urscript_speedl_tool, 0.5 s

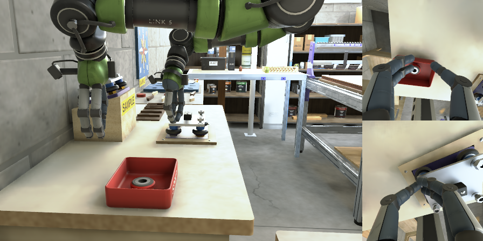R -23 220 936, 0 100 -1, 37 1 93, 0, tips 0 -12 145, 12 -3 141, -12 3 144. L -169 165 611, 0 100 0, 0 0 100, 32, tips 0 25 145, 12 -25 146, -12 -25 147. Base. Camera 291, 0 24 97, 100 0 0

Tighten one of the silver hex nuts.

speedl(in_tool([0.002, 0.002, -0.037, -0.01, 0.00, -0.19]), a=5) # right
rq_move(186) # right
set_thumb([0.000, -0.013, 0.001]) # right
set_index([0.000, 0.041, 0.002]) # right
set_middle([0.000, 0.032, 0.001]) # right
speedl(in_tool([0.001, 0.000, 0.001, 0.00, 0.00, 0.00]), a=5) # left
rq_move(189) # left
set_thumb([0.000, 0.000, 0.000]) # left
set_index([0.000, 0.000, 0.000]) # left
set_middle([0.000, 0.000, 0.000]) # left
set_base([0.000, 0.000, 0.000])
